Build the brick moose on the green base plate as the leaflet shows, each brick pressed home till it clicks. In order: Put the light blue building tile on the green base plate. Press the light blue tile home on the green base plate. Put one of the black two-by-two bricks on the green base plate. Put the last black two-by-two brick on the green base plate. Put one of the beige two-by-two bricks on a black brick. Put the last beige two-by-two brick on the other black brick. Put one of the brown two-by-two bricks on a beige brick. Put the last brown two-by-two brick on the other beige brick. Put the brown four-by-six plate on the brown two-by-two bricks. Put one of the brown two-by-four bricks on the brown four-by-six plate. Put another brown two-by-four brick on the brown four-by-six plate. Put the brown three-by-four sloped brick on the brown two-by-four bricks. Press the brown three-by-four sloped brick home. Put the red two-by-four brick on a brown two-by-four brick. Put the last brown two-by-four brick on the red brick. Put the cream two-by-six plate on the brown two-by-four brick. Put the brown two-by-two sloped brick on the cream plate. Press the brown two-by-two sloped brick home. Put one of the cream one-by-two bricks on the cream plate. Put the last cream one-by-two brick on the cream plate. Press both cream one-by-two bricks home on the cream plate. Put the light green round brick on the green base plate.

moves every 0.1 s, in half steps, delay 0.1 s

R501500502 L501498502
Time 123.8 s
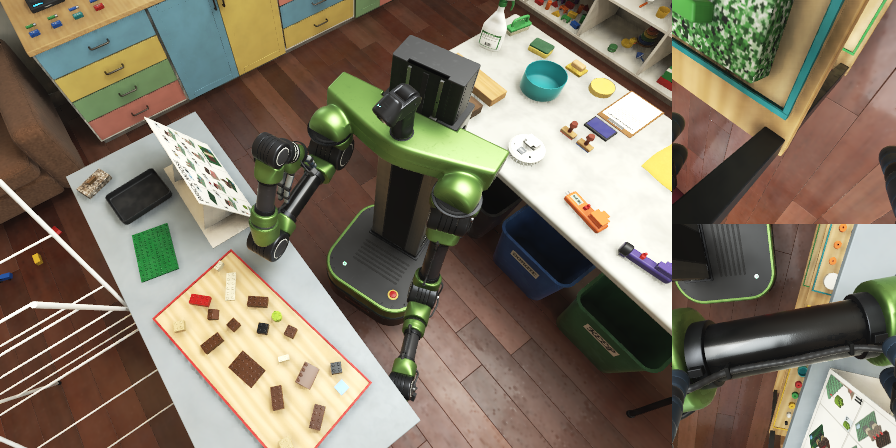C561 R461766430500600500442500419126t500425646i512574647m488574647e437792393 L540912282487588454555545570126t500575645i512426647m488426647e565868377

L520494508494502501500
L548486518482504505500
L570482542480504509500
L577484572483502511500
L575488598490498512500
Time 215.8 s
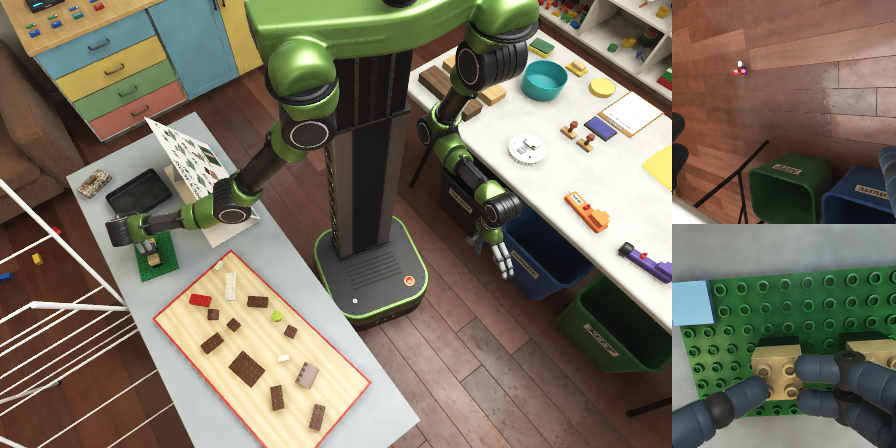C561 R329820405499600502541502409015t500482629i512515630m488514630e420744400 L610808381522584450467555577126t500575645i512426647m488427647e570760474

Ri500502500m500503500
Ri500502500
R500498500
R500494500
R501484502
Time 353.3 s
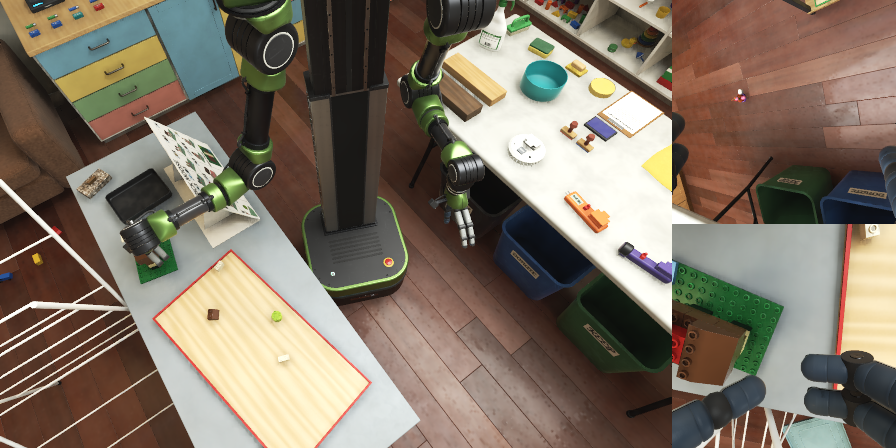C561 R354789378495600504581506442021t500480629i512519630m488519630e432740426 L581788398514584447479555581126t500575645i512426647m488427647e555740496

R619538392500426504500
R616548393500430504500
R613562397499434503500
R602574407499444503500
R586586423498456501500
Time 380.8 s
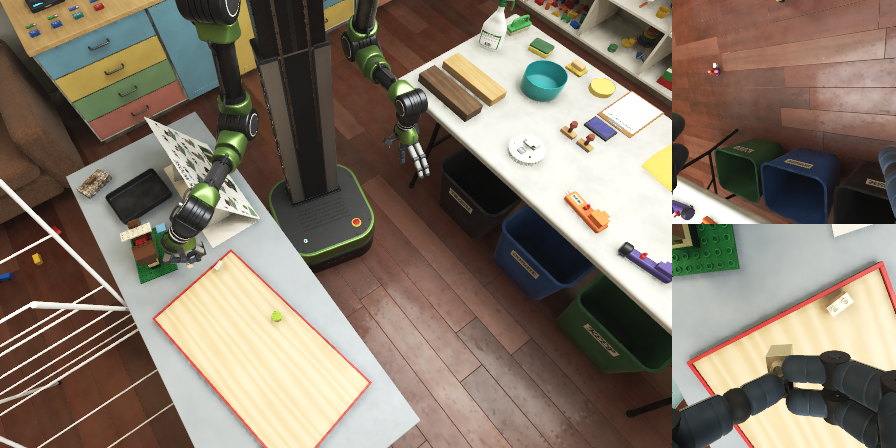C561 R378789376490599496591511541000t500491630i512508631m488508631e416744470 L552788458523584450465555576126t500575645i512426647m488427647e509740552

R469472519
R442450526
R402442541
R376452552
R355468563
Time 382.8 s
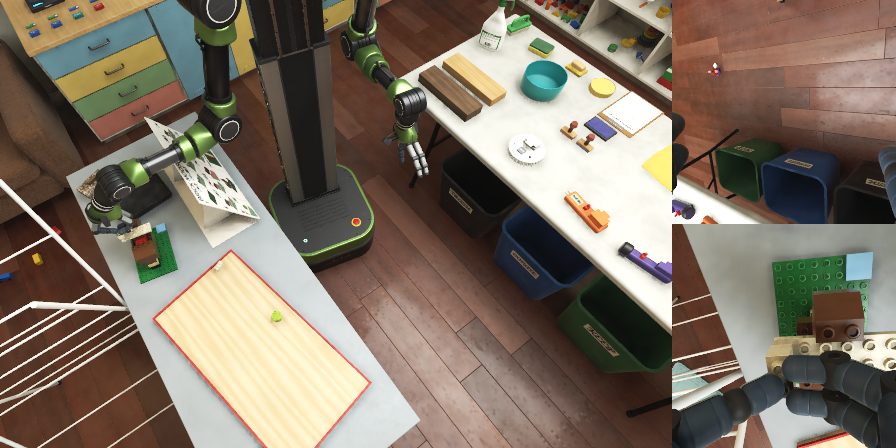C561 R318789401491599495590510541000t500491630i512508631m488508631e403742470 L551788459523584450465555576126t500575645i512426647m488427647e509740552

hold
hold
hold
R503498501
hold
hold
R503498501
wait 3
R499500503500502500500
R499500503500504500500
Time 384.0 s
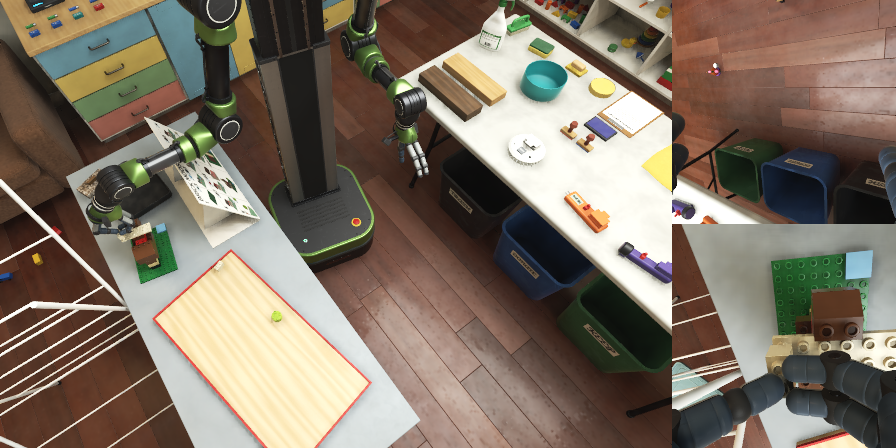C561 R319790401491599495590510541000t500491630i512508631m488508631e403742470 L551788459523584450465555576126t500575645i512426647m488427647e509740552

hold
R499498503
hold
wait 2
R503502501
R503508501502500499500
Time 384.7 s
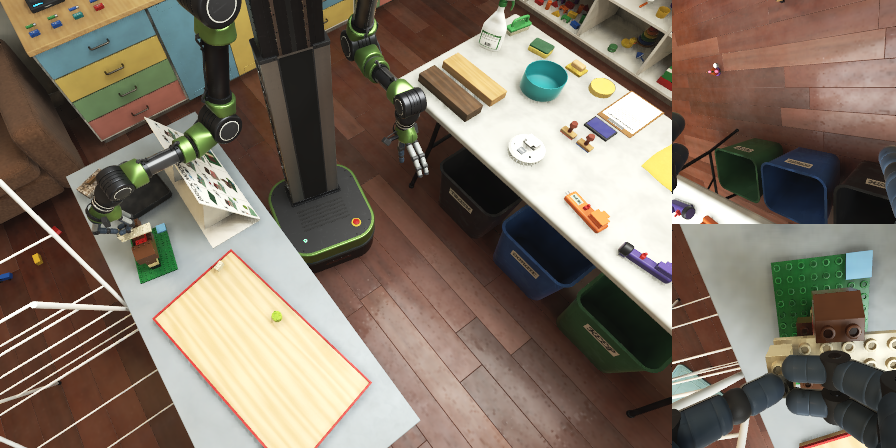C561 R318790401491599496591510540000t500491630i512508631m488508631e403742469 L551788459523584450465555576126t500575645i512426647m488427647e509740552

R503512501
R501514502
hold
hold
R502504504t500512492i500491495m500490495
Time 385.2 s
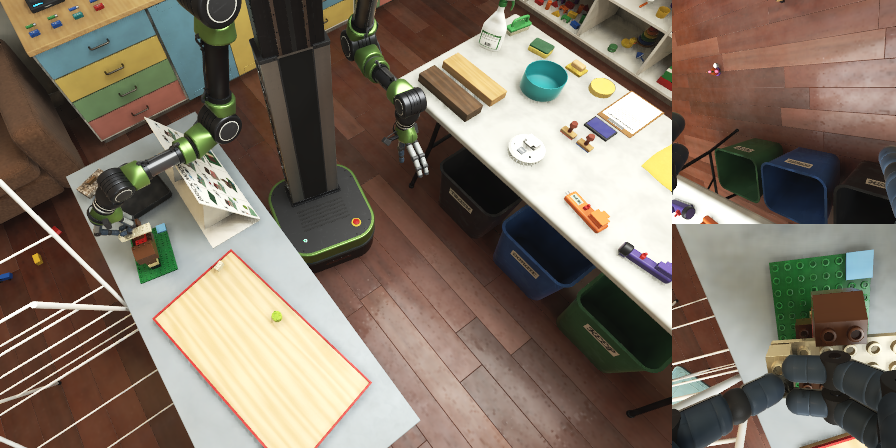C561 R319792401491600496591510540000t500491630i512508631m488508631e402742469 L551788459523584450465555576126t500575645i512426647m488427647e509740552

Rt500513491i500490494m500489494
Rt500514490i500489493m500488493
hold
R501502502t500507495i500494497m500494497
R501498502t500500501i500499500m500499500
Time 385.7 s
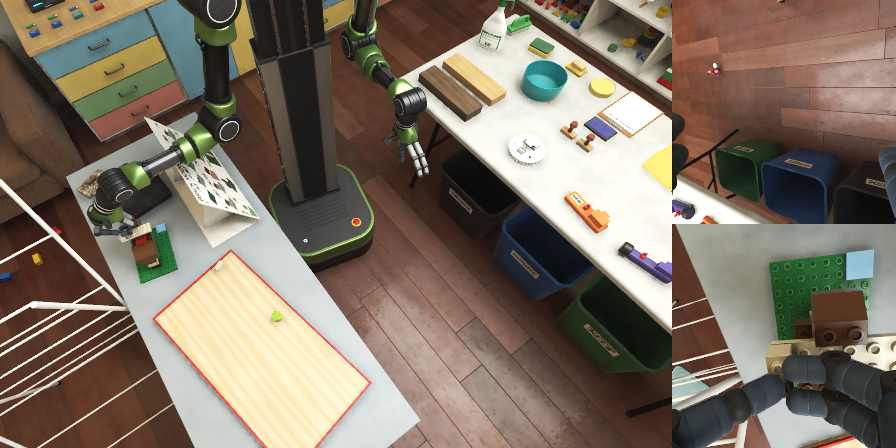C561 R319792401491600496591510540000t500491630i512508631m488508632e403742469 L551788459523584450465555576126t500575645i512426647m488427647e509740552

R501496502t500498500i500502500m500502500
Rt500497500i500503500m500503500
Rt500495500i500505500m500505500
Rt500496500
hold
Ri500501499m500501499
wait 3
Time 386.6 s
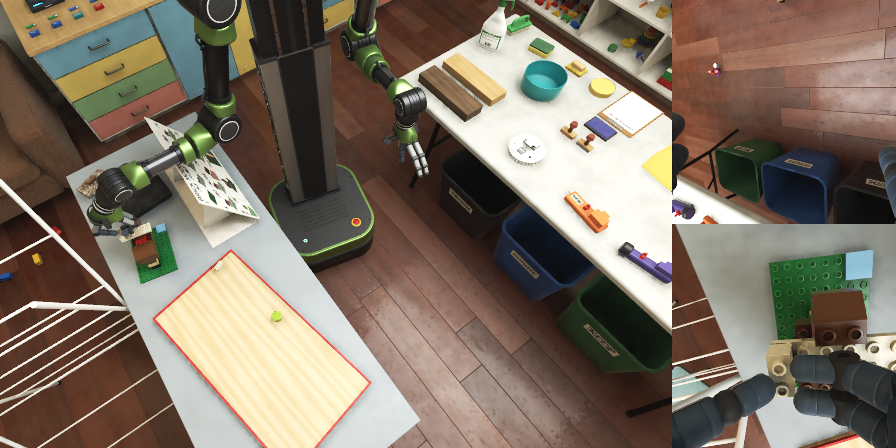C561 R319792401491600496591510540009t500486630i512512630m488513631e402742469 L551788459523584450465555576126t500575645i512426647m488427647e509740552

R501496502
R502490504
R502478504
R507466501498502501500
R534464496498510501500
R570470488500518500500
R612492481500532500500
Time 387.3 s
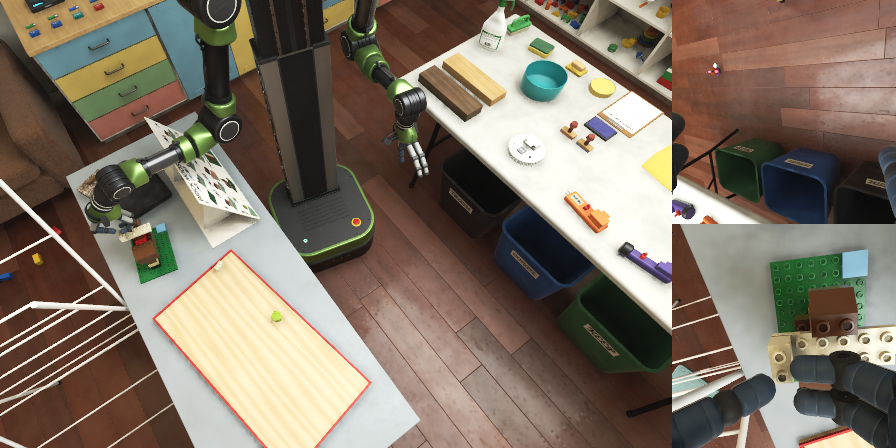C561 R320787401491599496592510538009t500486630i512512630m488513631e403742469 L551788459523584450465555576126t500575645i512426647m488427647e509740552

R641514475500544500500
R653536473500552500500
R655546472500556500500
R651556472502556499500
R649560473502556499500
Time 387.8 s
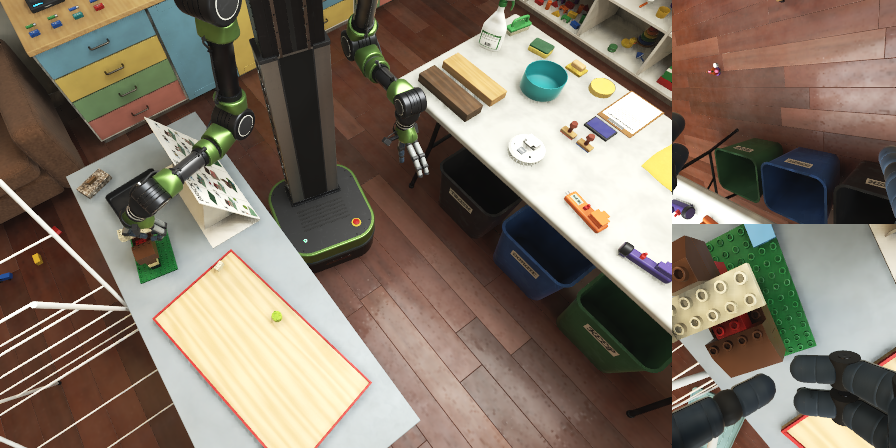C561 R348791395490599499599510509009t500486630i512512630m488513631e412744473 L551788459523584450465555576126t500575645i512426647m488427647e509740552

R647568474502554499500
R644572473500550500500
R630574476499544498500
R611572479501536497500
R581566486501524497500
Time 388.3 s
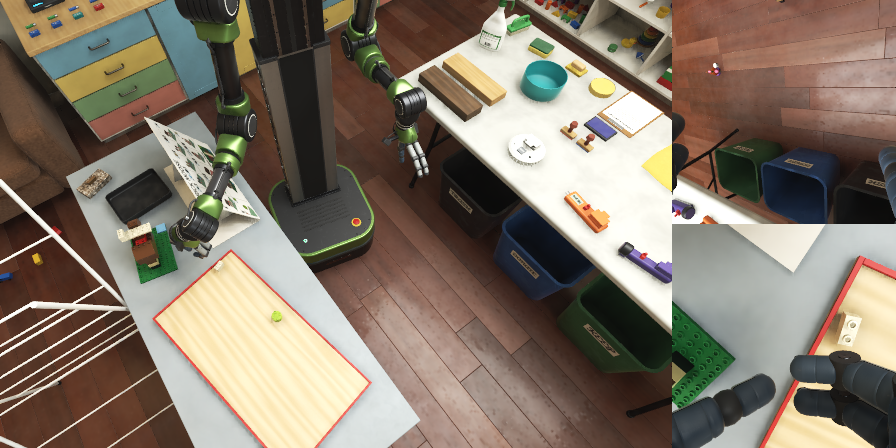C561 R378805390489599503595512472009t500486630i512512630m488513631e416743468 L551788459523584450465555576126t500575645i512426647m488427647e509740552

R553554492501514497500
R526534498
R510516502
hold
hold
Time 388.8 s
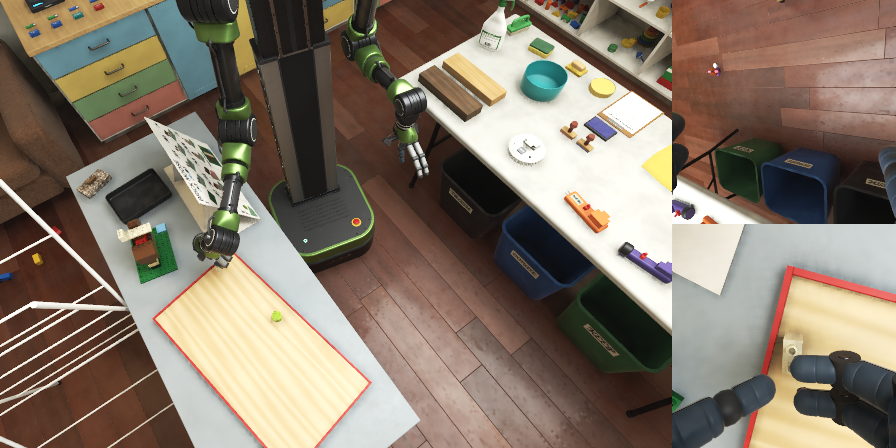C561 R389815387490599504591511461009t500486630i512512630m488513631e417742462 L551788459523584450465555576126t500575645i512426647m488427647e509740552

hold
R503518496500514500500
R505536493500528500500
R503544494500526500500
R501538497500516500500
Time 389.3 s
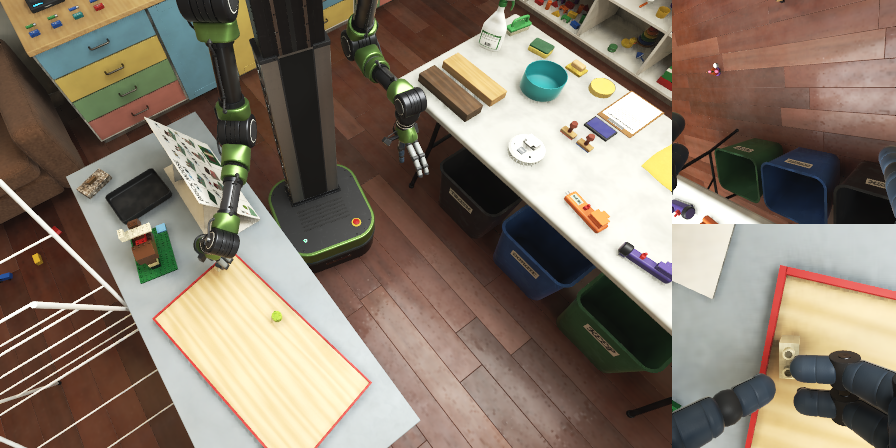C561 R390818387491599505589510455009t500486630i512512630m488513631e417741459 L551788459523584450465555576126t500575645i512426647m488427647e509740552

R501526502
R501516502
hold
R499504503
hold
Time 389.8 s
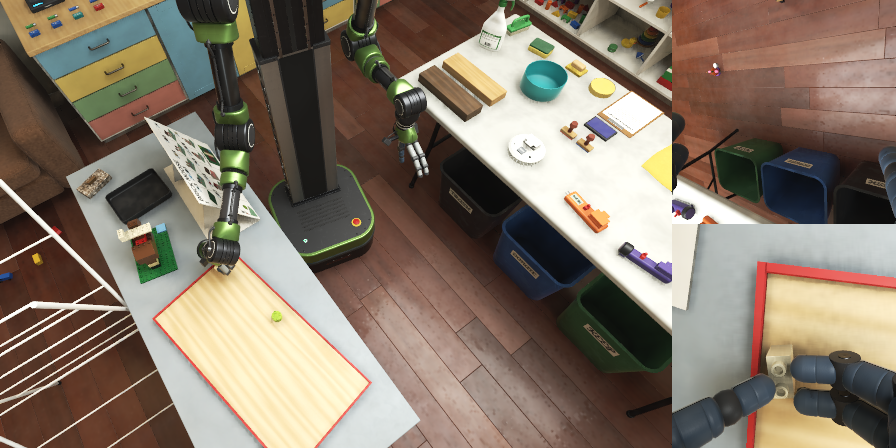C561 R390824386491599506585510449009t500486630i512512630m488513631e416740455 L551788459523584450465555576126t500575645i512426647m488427647e509740552

hold
hold
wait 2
Rt500505500i500495500m500495500
hold
R501498502t500505500i500495500m500495500
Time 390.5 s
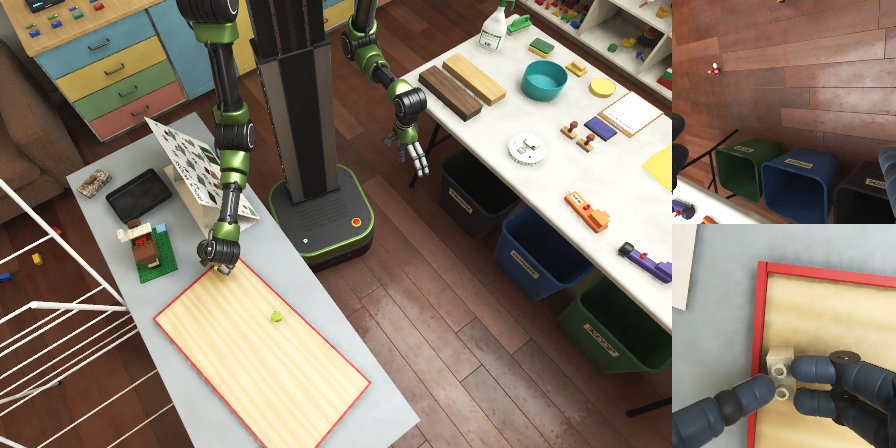C561 R390824386491599506585510449008t500487630i512512630m488512631e416740455 L551788459523584450465555576126t500575645i512426647m488427647e509740552

Rt500500499i500495500m500500499
Rt500504497i500498498m500498498
Rt500509494i500494496m500495497
Rt500513491i500492494m500491495
Rt500511493i500492495m500492496
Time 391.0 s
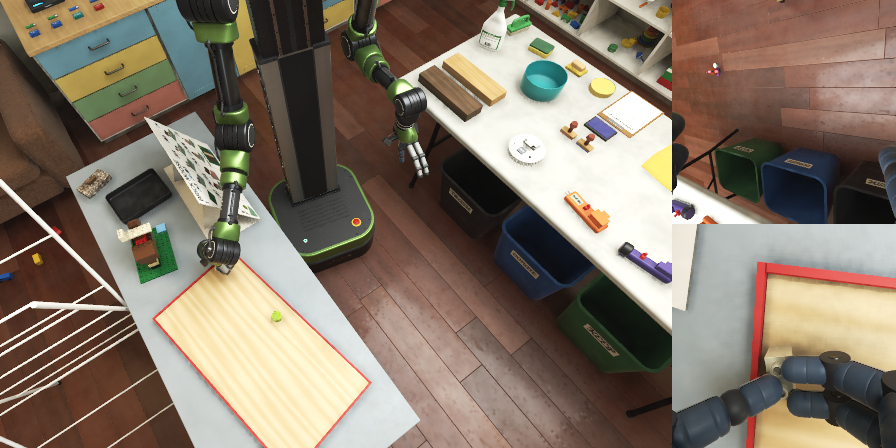C561 R390824386491599506585510449000t500491629i512508630m488508629e416740455 L551788459523584450465555576126t500575645i512426647m488427647e509740552

Rt500509494i500493496m500494497
hold
R499496503
R499486503
R499470503
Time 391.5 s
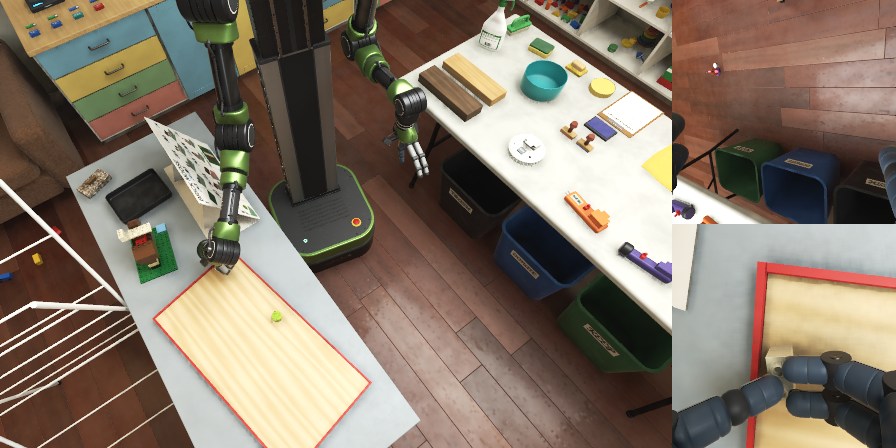C561 R390824386491599506585510449000t500491629i512508630m488508630e416740455 L551788459523584450465555576126t500575645i512426647m488427647e509740552

R499440503
R497408504
R491378505500498500500
R486360507500496500500t500510494m500493497
R475350509498490501500t500511493i500492495m500492496
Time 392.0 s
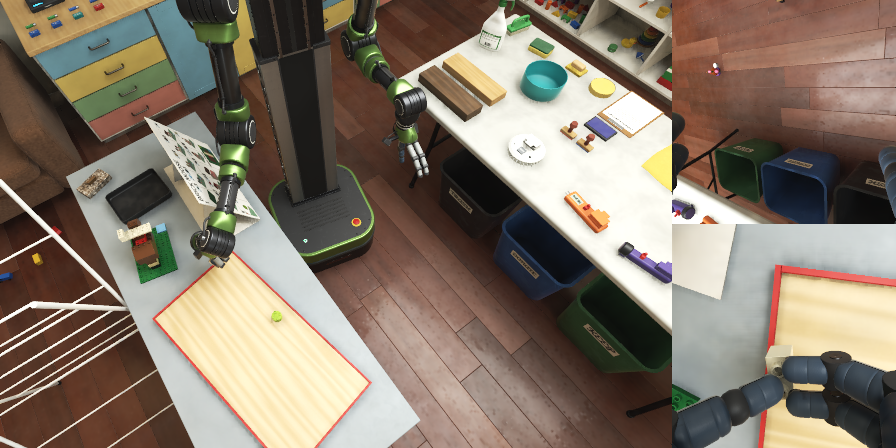C561 R389808387491599505586510449000t500491629i512508630m488508630e417742459 L551788459523584450465555576126t500575645i512426647m488427647e509740552

R464352512498484501500t500512491i500491494m500491495
R448358521500474500500
R432368534503466501500
R410390548503452501500
R389416555503438501500
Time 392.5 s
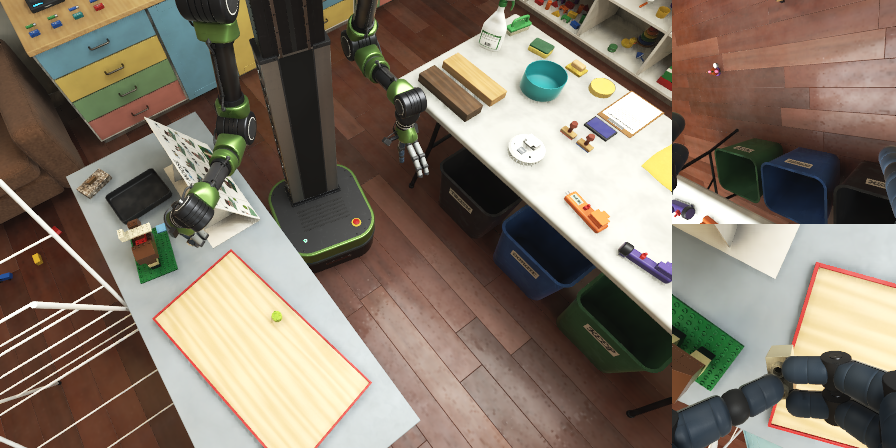C561 R379778390491600503593510464000t500491629i512508630m488508629e416743465 L551788459523584450465555576126t500575645i512426647m488427647e509740552

R373454560501426502500
R365486560501422502500
R365520562499422503500
R370544558499428503500
R387562551497440504500
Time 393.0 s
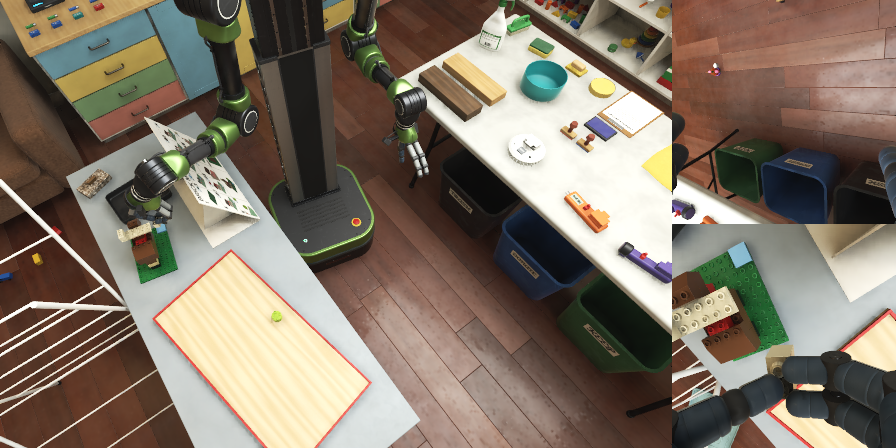C561 R353772402491600499598509516000t500491629i512508630m488508629e415744476 L551788459523584450465555576126t500575645i512426647m488427647e509740552

R408570540497454504500
R438566528497470504500
R462556518
R482542509498494501500
R494530506
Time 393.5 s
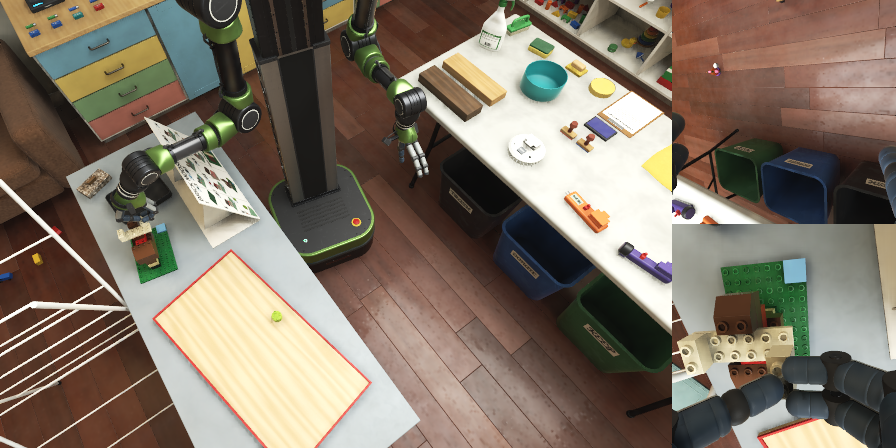C561 R337784409491599496591510541000t500491629i512508630m488508629e416745481 L551788459523584450465555576126t500575645i512426647m488427647e509740552

R499518503
R501514502
R501510502
hold
R501502502
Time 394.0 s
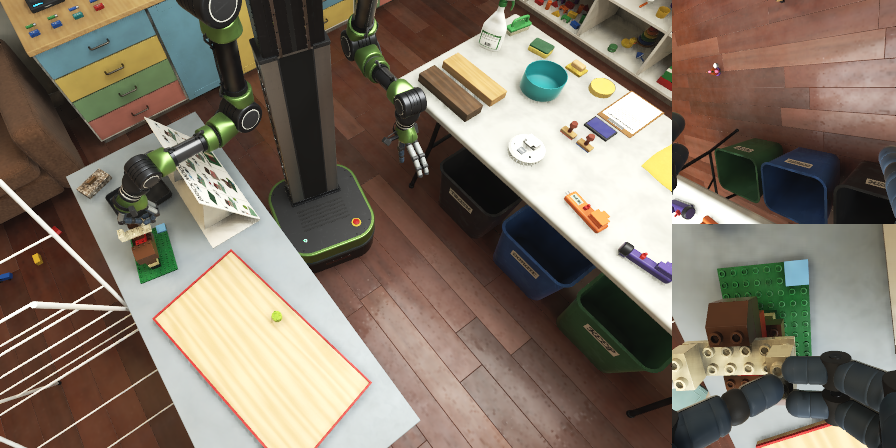C561 R336789409491599496590510542000t500491629i512508630m488508629e416745482 L551788459523584450465555576126t500575645i512426647m488427647e509740552

hold
R501500502
hold
Rt500513491i500491496
hold
R501500502499500503500
R501500502496502509500
